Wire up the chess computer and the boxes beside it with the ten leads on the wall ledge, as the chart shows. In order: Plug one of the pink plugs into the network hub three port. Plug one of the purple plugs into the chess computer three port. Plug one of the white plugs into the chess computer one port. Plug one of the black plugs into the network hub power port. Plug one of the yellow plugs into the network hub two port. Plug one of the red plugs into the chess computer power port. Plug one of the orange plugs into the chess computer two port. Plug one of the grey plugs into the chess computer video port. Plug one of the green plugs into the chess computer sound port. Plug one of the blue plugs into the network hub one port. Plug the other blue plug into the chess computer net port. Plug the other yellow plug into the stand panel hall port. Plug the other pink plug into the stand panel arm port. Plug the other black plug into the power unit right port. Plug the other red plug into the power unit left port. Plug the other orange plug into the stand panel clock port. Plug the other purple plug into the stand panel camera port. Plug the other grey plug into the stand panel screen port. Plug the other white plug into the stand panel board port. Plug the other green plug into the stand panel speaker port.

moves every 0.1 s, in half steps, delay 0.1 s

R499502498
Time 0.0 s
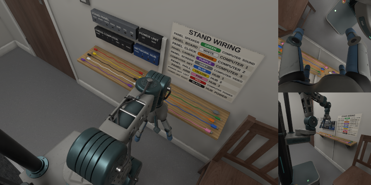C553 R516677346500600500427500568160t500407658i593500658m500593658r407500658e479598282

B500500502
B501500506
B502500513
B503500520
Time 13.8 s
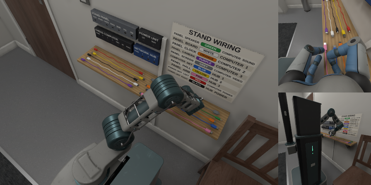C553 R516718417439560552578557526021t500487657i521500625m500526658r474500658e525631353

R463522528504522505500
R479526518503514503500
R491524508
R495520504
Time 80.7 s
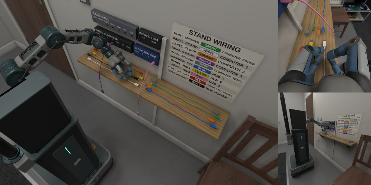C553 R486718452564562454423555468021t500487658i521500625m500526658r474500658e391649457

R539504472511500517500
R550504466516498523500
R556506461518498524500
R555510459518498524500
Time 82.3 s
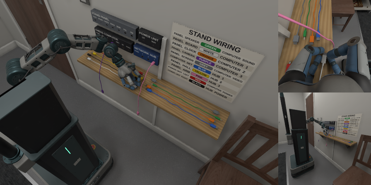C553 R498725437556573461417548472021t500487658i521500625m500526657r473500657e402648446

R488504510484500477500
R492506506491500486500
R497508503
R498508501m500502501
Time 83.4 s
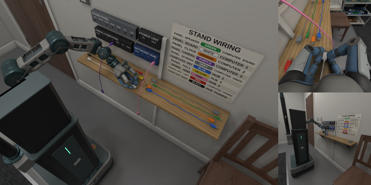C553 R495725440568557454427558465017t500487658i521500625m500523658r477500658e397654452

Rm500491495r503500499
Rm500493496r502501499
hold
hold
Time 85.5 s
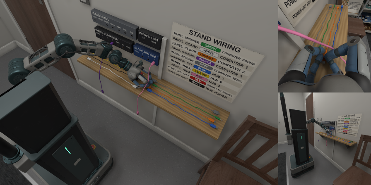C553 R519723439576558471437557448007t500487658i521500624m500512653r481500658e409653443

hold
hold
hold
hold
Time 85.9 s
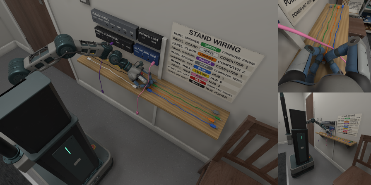C553 R519723439577558471437558448007t500487658i521500624m500512653r481500658e409653443

Rm500512504r493500500
hold
Rm500512504
hold
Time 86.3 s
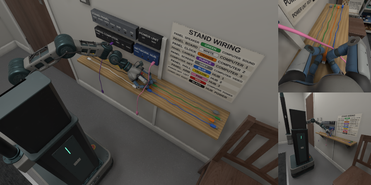C553 R519723439577557471437558448016t500487658i521500624m500522656r475500658e409653443

Rm500508503
Rm500511504
Rm500514504
Rm500515504
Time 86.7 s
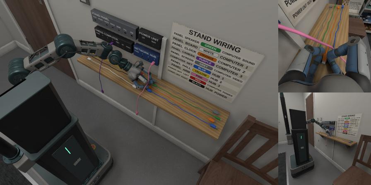C553 R519723439577557471437558448019t500487658i521500624m500525657r474500658e409653443

hold
Rm500514504
hold
Rm500513503
R499506496m500512503
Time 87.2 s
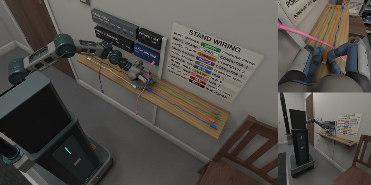C553 R519723439577557471437558448021t500487658i521500624m500527657r474500658e409653444

R495504497
R486500499500502500500m500511503
R471494506502504499500m500506502
R453486513502510499500m500493499
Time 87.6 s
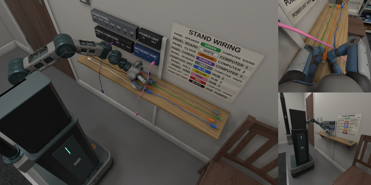C553 R517723439576557471437558448030t500487658i521500624m500536660r474500658e406652444

R437484511499518498500m500491498
R423484514499524498500m500492498
R416488518499526498500
R416490518499526498500m500498499
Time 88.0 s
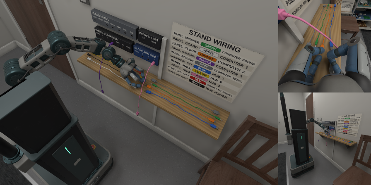C553 R502719442573557461431559457022t500487658i521500624m500528658r474500658e397650450

R424494519497520500500
R439498520498514501500
R459500516e476510515
R475500511e478514505
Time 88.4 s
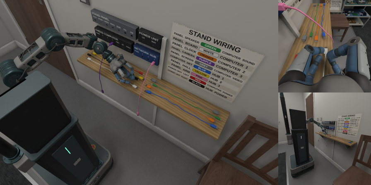C553 R488718446568556452427559466021t500487658i521500624m500526658r474500658e390651455

R487500506e490508503
hold
hold
hold
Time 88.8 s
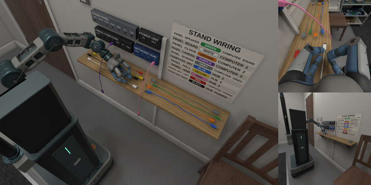C553 R485719447567556452426558466021t500487658i521500624m500526658r474500658e388652455

hold
hold
R509502492497502497500
R520506486495502494500
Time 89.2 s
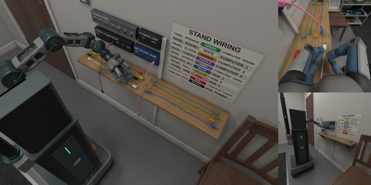C553 R486719446567555451427559466021t500487658i521500624m500526658r474500658e389653455

R533512480494504492500
R539516475494504490500
R533522477
R521524485497502497500e518532500
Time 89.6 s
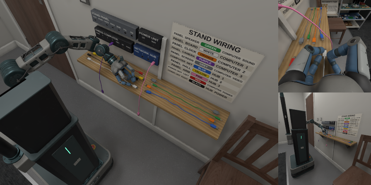C553 R493721442569550447429561465021t500487658i521500624m500526658r474500658e394657456

R510520494e508528501
R506518498499500498500e503522500
R502512499
Rr498500500
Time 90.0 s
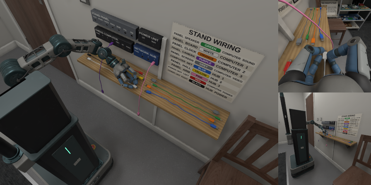C553 R495725441569548446430562465019t500487658i521500624m500524657r476500657e396663456

R500510500m500504502r495500501
Rm500507503r493500502
Rm500509503r491500503
Rm500511504r489500504
Rm500494501r506500501
Rm500493500r507500500
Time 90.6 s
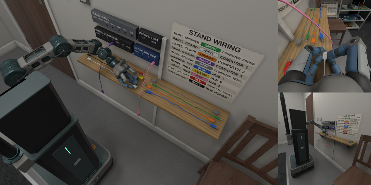C553 R495725441569548446430562465019t500487658i521500624m500524657r476500657e396663456

hold
Rm500497499r502500500
Rm500498499
hold
Rr501500500
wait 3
R500498497
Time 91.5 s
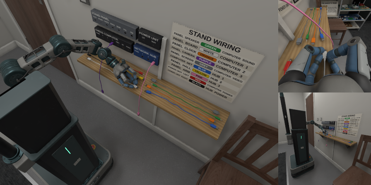C553 R495725441569548446430562465016t500487658i521500624m500521658r479500658e396663456

R500488497e492498494
R500480497m500497499e489502493
R499478498m500496499r504500499e489496493
R498486501r505500499e493496498
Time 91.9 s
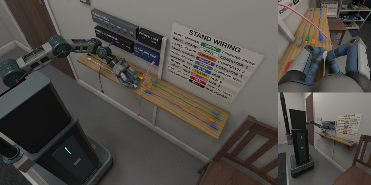C553 R495722440569548446430562465016t500487658i521500624m500522658r477500659e395663455

Rm500495500r506500499
hold
R500502500r506500499
hold
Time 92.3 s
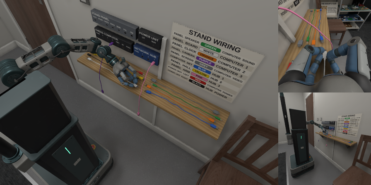C553 R495721440569548446430562465016t500487658i521500624m500521660r478500660e395663455

R507500499500498500500
R517498499500496500500
R534498497500494500500
R550498497500490500500
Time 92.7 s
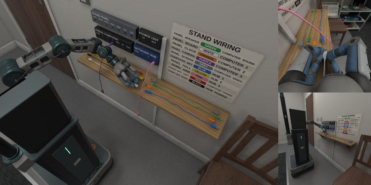C553 R499721440570548448430562463016t500487658i521500624m500522660r478500660e397663454

R560498497500488500500
R563498497502488499500
R560500497502488499500
R554500496500490500500
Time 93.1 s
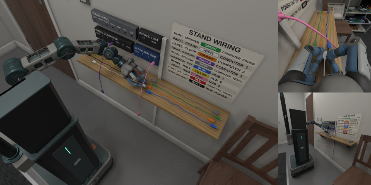C553 R512721440574548454434562458016t500487658i521500624m500522660r478500660e404664452

R537506498500492500500
R521512500
R507510499
R503508500
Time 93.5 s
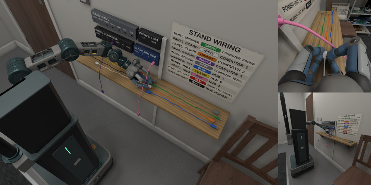C553 R517722439576548456435562456016t500487658i521500624m500522660r479500660e408666451

R500506500
hold
R500502500500498500500r503500499
Rm500496499
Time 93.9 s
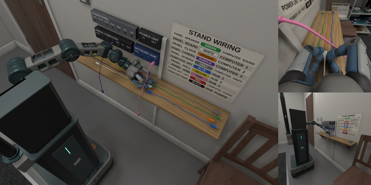C553 R517723439576548457436562455015t500487658i521500624m500520659r480500660e408666451

Rr504500499
Rm500495499
Rm500507500r494500500
Rm500506500r494500500
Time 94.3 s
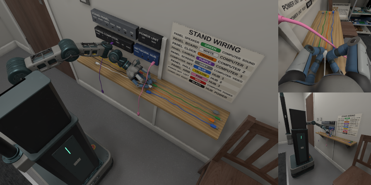C553 R517723439576548457436562455014t500487658i521500624m500520660r481500659e408666450

Rm500506499
Rm500504500r494500499
Rm500501500r494500500
Rm500499501r492500500
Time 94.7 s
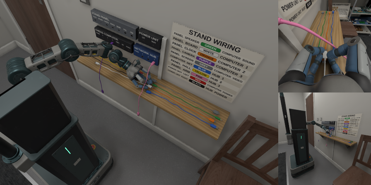C553 R518723439576548457436562455021t500487658i521500624m500527659r477500658e408665450

Rr489500502
Rr487500504
Rr490500503
Rr494500503
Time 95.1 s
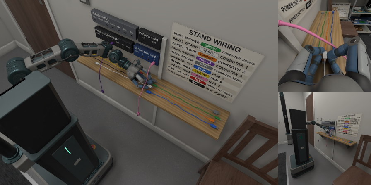C553 R518722439576549457436562456020t500487658i521500624m500526660r469500661e408665450

Rr498500502
Rr502500501
Rr507500499
Rr508500497
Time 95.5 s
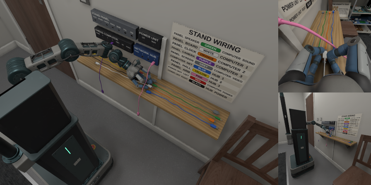C553 R518723439576549458436562456020t500487658i521500624m500526660r471500662e408665450

Rr504500497
Rr499500498
Rr494500499
Rr492500500
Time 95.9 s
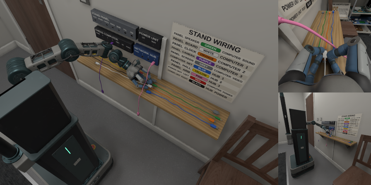C553 R518723439576548457436562456020t500487658i521500624m500526660r477500659e408666450

Rr490500502
Rr489500503
Rr492500503
Rr496500502
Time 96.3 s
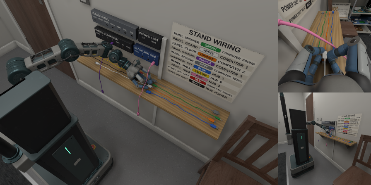C553 R518723439576549457436562456020t500487658i521500624m500526660r470500660e408665450

R497506503r500500502
Rr504500501
R496506501500500503500r507500499
R494506502502500506500r508500497
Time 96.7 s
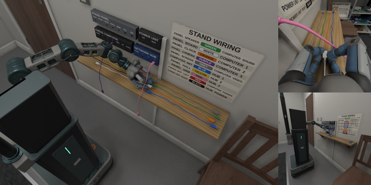C553 R517723439576549458435562456020t500487658i521500624m500526660r472500662e408665450

R493508504503498510500r504500498
R491508505505498512500r498500499
R491508505505498512500r494500499
R491508505503498510500
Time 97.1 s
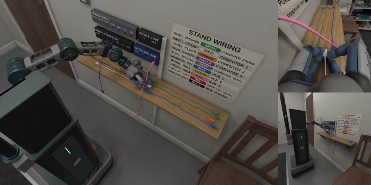C553 R516724440573556460431559458019t500487658i521500624m500525660r478500659e408663449

Rm500501500r492500500
Rm500502500r490500502
Rm500504501r490500503
Rm500505501r493500503
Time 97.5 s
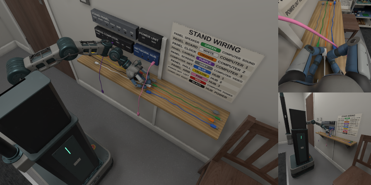C553 R515724440571559461430558458019t500487658i521500624m500524659r474500658e408662449

Rm500496499r504500501
Rm500490497r506500501
Rm500489496r506500500
Rm500491496r508500499
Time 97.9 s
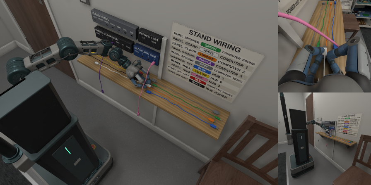C553 R515725441571559461430557458015t500487658i521500624m500520658r478500659e408662449

Rr511500497
R500504497r513500495
R500504497500500500500r511500495
R500502497r507500496
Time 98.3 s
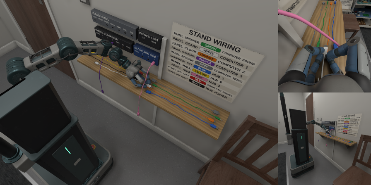C553 R515725441571559461430557458014t500487658i521500624m500520658r481500659e408662449

Rm500492497r505500497
Rr503500497
hold
hold
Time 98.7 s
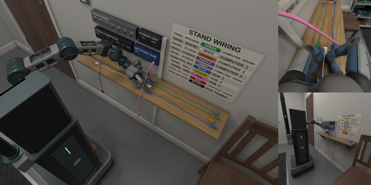C553 R515725441571559462430558458014t500487658i521500624m500519658r480500659e408662449

hold
hold
Rm500494500r506500500
hold
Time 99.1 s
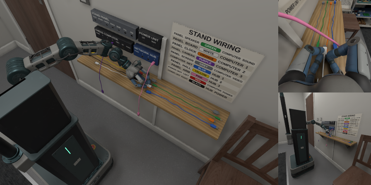C553 R515725441571559462430558458014t500487658i521500624m500519658r480500659e408662448

hold
Rm500492498
Rm500492497r506500499
hold
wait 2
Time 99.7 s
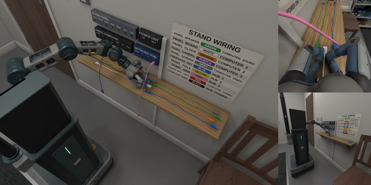C553 R515725441571559462430557458014t500487658i521500624m500519660r481500661e407662449

hold
Rm500506500r494500500
hold
Rm500506500r494500500
Rm500506499r494500499
hold
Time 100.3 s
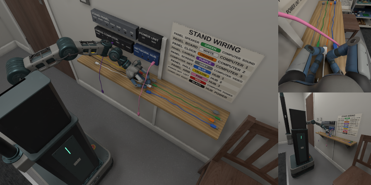C553 R515725441571559461430558458017t500487658i521500624m500522659r478500659e408662449

Rm500504499r494500499
Rm500500499r497500499
Rm500496499r501500498
Rm500493499r504500498
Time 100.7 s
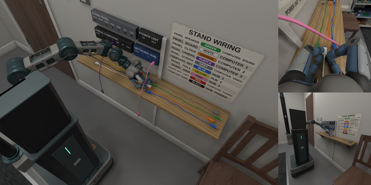C553 R515725440571559462430558459018t500487658i521500624m500524657r477500657e408662448

Rm500496500r506500499
Rm500498501r506500500
Rr506500500
Rr503500501
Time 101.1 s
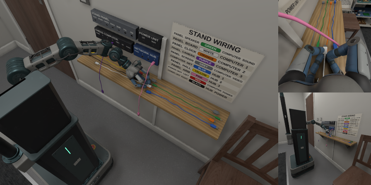C553 R515725441571559462430558458015t500487658i521500624m500520658r483500657e408662449

Rr500500502
Rm500498499r496500502
Rr492500502
R498502501m500497498r493500500
